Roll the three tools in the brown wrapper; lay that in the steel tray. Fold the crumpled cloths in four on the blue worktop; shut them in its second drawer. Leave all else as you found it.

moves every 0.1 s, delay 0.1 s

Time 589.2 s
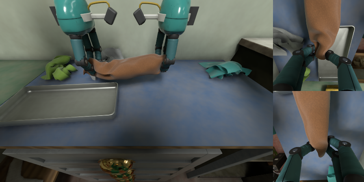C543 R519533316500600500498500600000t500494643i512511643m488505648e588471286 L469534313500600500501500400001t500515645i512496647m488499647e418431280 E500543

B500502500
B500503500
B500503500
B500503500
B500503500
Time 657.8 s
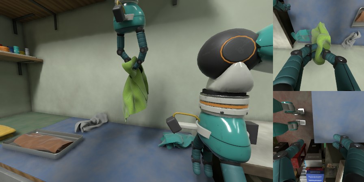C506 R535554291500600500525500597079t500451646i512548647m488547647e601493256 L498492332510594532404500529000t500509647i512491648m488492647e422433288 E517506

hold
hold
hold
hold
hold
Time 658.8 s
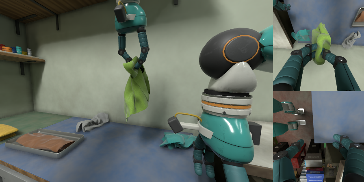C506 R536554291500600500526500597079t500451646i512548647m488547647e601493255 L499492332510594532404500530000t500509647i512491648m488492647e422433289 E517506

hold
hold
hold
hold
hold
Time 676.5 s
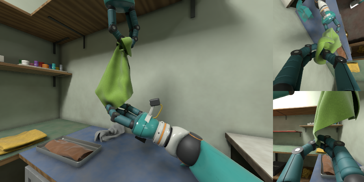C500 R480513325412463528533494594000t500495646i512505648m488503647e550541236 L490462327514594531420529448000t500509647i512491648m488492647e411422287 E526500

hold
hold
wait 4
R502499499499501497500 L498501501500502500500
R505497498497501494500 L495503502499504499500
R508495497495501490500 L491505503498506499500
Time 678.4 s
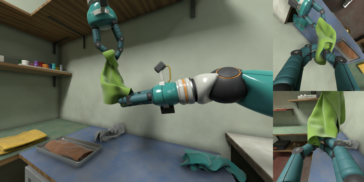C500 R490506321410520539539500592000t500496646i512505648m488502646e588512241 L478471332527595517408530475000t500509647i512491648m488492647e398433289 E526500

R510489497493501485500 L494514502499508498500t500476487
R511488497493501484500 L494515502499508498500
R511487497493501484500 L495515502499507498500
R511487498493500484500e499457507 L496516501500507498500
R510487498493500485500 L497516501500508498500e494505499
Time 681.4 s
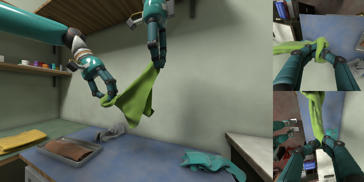C500 R512480315507599516543483589000t500497646i512505648m488502646e557440253 L475506330552585494422550537000t500509647i512491648m488492647e384451289 E526500

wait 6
Lt500480489i500517492m500514493
Lt500496495i500502496m500500497
Lt500516498i500485498m500484499
Lt500522499i500480499m500479500
Lt500523500i500479500m500480500
Lt500511500i500489500m500489500
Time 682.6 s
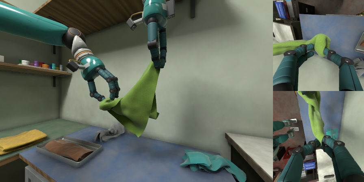C500 R512480315507599516543483589000t500497646i512505648m488502646e557440253 L475506330552585494422550538037t500528645i512474647m488474647e384451289 E526500

Li500496500m500496500
hold
hold
hold
hold
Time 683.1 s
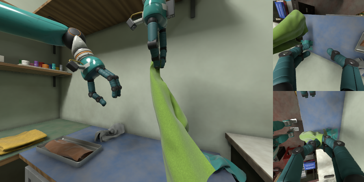C500 R512480315507599516543483589000t500497646i512505648m488502646e557440253 L475506330552585494422550538045t500532645i512470647m488470647e384451289 E526500

hold
hold
hold
hold
hold
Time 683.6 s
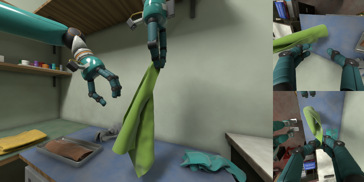C500 R512480315507599516543483589000t500497646i512505648m488502646e557440253 L475506330552585494422550538045t500532645i512470647m488470647e384451289 E526500

hold
hold
hold
hold
hold
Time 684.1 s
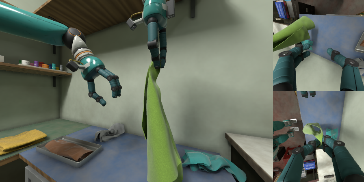C500 R512480315507599516543483589000t500497646i512505648m488502646e557440253 L475506330552585494422550538045t500532645i512470647m488470647e384451289 E526500

hold
hold
hold
hold
hold
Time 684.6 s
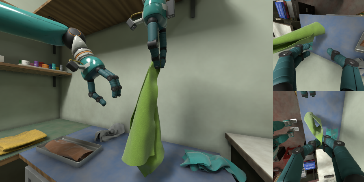C500 R512480315507599516543483589000t500497646i512505648m488502646e557440253 L475506330552585494422550538045t500532645i512470647m488470647e384451289 E526500

Le499505501
Le498511503
Re500497499 Le497513503
Le497511502
Le498510502
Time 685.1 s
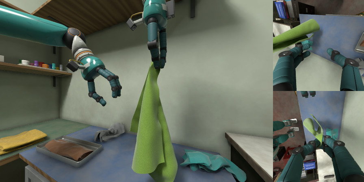C500 R512480315508599516543483589000t500497646i512505648m488502646e557439252 L475506330552585494422550538045t500532645i512470647m488470647e383455290 E526500

Le498513503
Le499516505
Le498514503
Le499512503
L500499500e499513503
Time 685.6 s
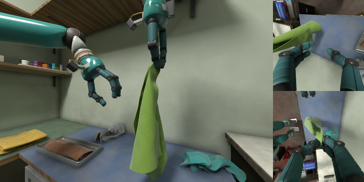C500 R512480315507599515543483589000t500497646i512505648m488502646e557439252 L475506330552585494422550538045t500532645i512470647m488470647e383461292 E526500

Le501516505
Le500518504
Le502518505
Le503519506
Le503521506
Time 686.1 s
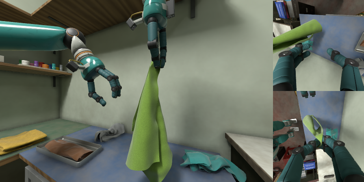C500 R512480315507599515543483589000t500497646i512505648m488502646e557440252 L475506330552585494422550538045t500532645i512470647m488470647e383472295 E526500

Le504524506
Le506525506
Le508526506
Le510528507
Le512530508
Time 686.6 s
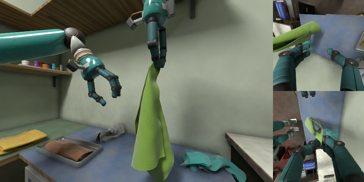C500 R512480315507598516543483589000t500497646i512505648m488502646e557439252 L475506330552585494422550538045t500532645i512470647m488470647e385483297 E526500

L500501500501501500500e510525505
L499499500503503499500e504513501
L497497500505507498500
L494499500507510496500
L493498501509512495500
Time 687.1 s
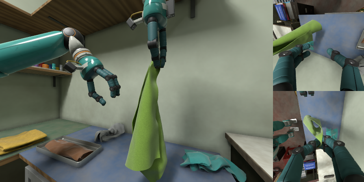C500 R512480315507599516543483589000t500497646i512505648m488502646e557439252 L474506331554584495426550546045t500532645i512470647m488470647e388493299 E526500

L493498501510513495500
L494498501510513495500
L494498501510513495500
L494498501510513495500
L494498501510513495500
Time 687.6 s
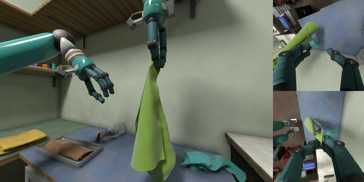C500 R512480315507599516543483589000t500497646i512505648m488502646e557439252 L470504331562579496447545572045t500532645i512470647m488470647e383497294 E526500

L493498501510513495500
L493498501509513494500
L494498501509513494500
L495499500510513495500
L496502498510511494500
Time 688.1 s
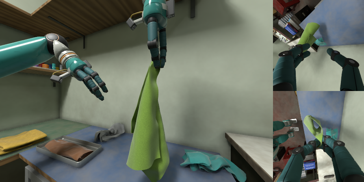C500 R512480315507599516543483589000t500497646i512505648m488502646e557439252 L467503332568573494469536588045t500532645i512470647m488470647e382500292 E526500

L498506496510509492500e500524491
L500510493509507489500
L502514491509505487500
L503516490509504487500
L504516489509503487500
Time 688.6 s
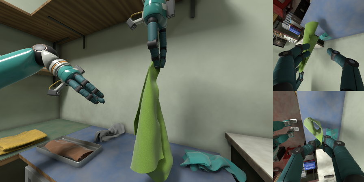C500 R512480315507599516543483589000t500497646i512505648m488502646e557439252 L467508328580560496488522597045t500532645i512470647m488470647e381514286 E526500

L504517489510503486500
L504518489510504486500
L504517490509504486500
L504517490509503486500
L503516490508503488500
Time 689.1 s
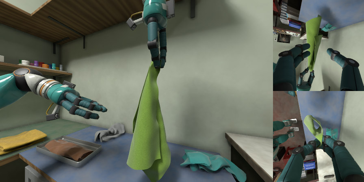C500 R512480315507599516543483589000t500497646i512505648m488502646e557439252 L470516323593537499498507600045t500532645i512470647m488470647e383533271 E526500

L503512492506503491500
L502507495504502495500
hold
L500501500500500499500
hold
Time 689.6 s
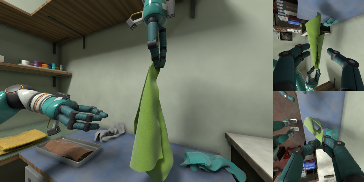C500 R512480315507599516543483589000t500497646i512505648m488502646e557439252 L471520320596526499501498600045t500532645i512470647m488470647e387543262 E526500

L500500500
hold
hold
hold
hold
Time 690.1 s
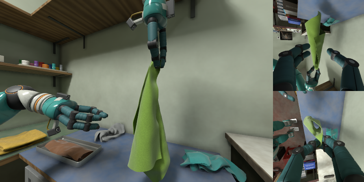C500 R512480315507599516543483589000t500497646i512505648m488502646e557439252 L471520320597526499501499600045t500532645i512470647m488470647e388543262 E526500

hold
hold
hold
hold
hold
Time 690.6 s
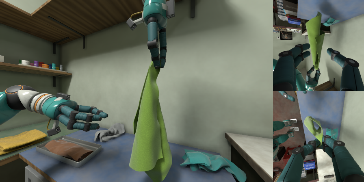C500 R512480315507599516543483589000t500497646i512505648m488502646e557439252 L471520320597526499501499600045t500532645i512470647m488470647e388543262 E526500

hold
hold
hold
hold
hold
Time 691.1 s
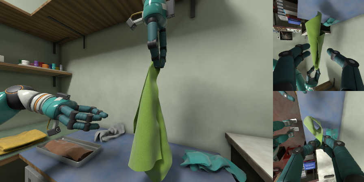C500 R512480315507599516543483589000t500497646i512505648m488502646e557439252 L471520320597526499501499600045t500532645i512470647m488470647e388543262 E526500

hold
hold
hold
hold
hold
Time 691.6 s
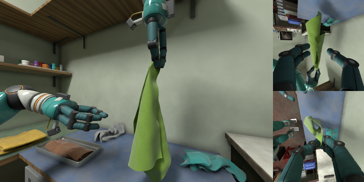C500 R512480315507599516543483589000t500497646i512505648m488502646e557439252 L471520320597526499501499600045t500532645i512470647m488470647e388543262 E526500

hold
hold
hold
hold
hold
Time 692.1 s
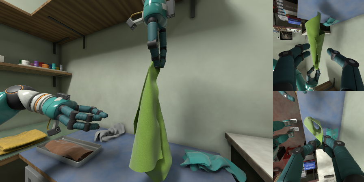C500 R512480315507599516543483589000t500497646i512505648m488502646e557439252 L471520320597526499501499600045t500532645i512470647m488470647e388543262 E526500

hold
hold
hold
hold
hold
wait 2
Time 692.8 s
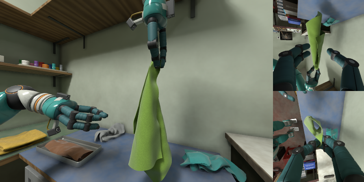C500 R512480315507599516543483589000t500497646i512505648m488502646e557439252 L471520320597526499501499600045t500532645i512470647m488470647e388543262 E526500

hold
hold
L503501498500498501500t500496500i500504500m500504500
L507502496500495501500
L511503494499490502500t500500501i500501500m500501500
L515503493499487503500t500495499i500505499m500504499
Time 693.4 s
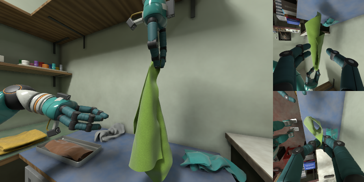C500 R512480315507599516543483589000t500497646i512505648m488502646e557439252 L472521319596527502498499600040t500529645i512472647m488472647e387544261 E526500

L517503492499486502500t500498500i500501500m500501500
L517504492499486502500t500495499i500504499m500504499
L516504492499486503500t500501501i500499501m500500501
L516503492499487502500
L517503494499488502500
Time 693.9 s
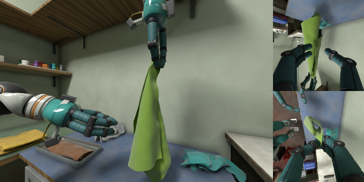C500 R512480315507599516543483589000t500497646i512505648m488502646e557439252 L481523316591532526473500596033t500526645i512475646m488475646e387547254 E526500

L517503498499490502500
L516503502500494501500
R500500500 L515503505
L515503508
L515504510
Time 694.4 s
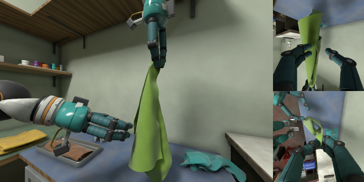C500 R512480315507599516543483589000t500497646i512505648m488502646e557439252 L490524316586534538459500591036t500527646i512474647m488474647e396551257 E526500

L511503509
L507502506e509503505
L503500503
L501500501
hold
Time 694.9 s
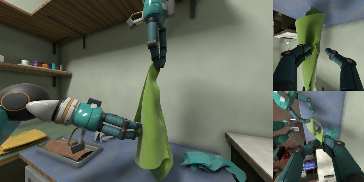C500 R512480315507599515543483589000t500497646i512505648m488502646e557439252 L495525319586534538459500591036t500527646i512474647m488474647e399552260 E526500

hold
hold
hold
hold
hold
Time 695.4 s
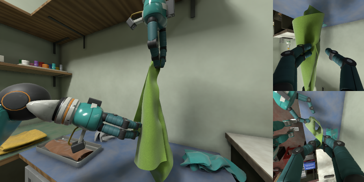C500 R512480315507599516543483589000t500497646i512505648m488502646e557439252 L495525319586534538459500591036t500527646i512474647m488474647e399551260 E526500

hold
hold
hold
hold
hold
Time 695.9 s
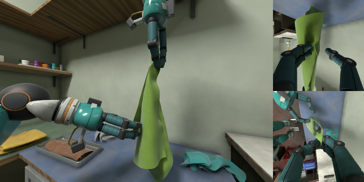C500 R512480315507599516543483589000t500497646i512505648m488502646e557439252 L495525319586534538459500591036t500527646i512474647m488474647e399551260 E526500

hold
hold
hold
hold
hold
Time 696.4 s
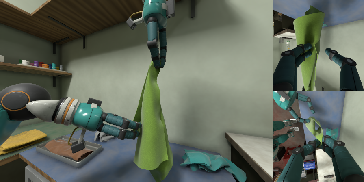C500 R512480315507599516543483589000t500497646i512505648m488502646e557439252 L495525319586534538459500591036t500527646i512474647m488474647e399551260 E526500

hold
hold
hold
L501500502
L502501504
L503501506
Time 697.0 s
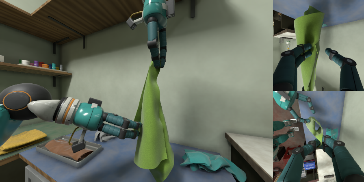C500 R512480315507599516543483589000t500497646i512505648m488502646e557439252 L495525320586534538459500591036t500527646i512474647m488474647e399551260 E526500

L504501507
L505501508
L504501509
L503500507
L502501505
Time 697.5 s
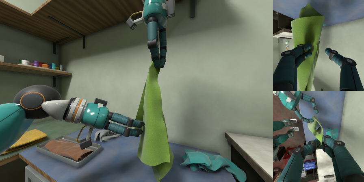C500 R512480315507599516543483589000t500497646i512505648m488502646e557439252 L497526324586534538459500591036t500527646i512474647m488474647e401551263 E526500

L502501502
L501500500
hold
hold
hold
